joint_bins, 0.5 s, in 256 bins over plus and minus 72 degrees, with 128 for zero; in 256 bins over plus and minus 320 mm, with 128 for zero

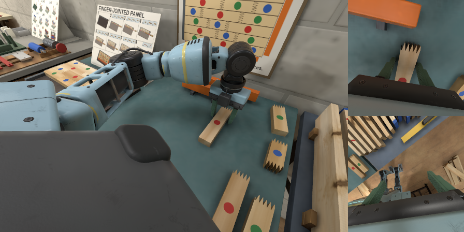R joints 39 130 33 118 145 -99 43, 305 -306 1158, 0 0 -100, 0 -100 0, 110. L joints 109 52 -71 99 83 -100 66, 536 303 866, 0 0 -100, 35 -94 0, 55. Torso joints 336. Base. Head 57 44. Camera 182 69 1241, 39 61 -69, 84 -54 0

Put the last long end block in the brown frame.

128 128 128 128 128 128 128 255 129 128 129 128 129 127 128 75 128 128 128 128 128 128
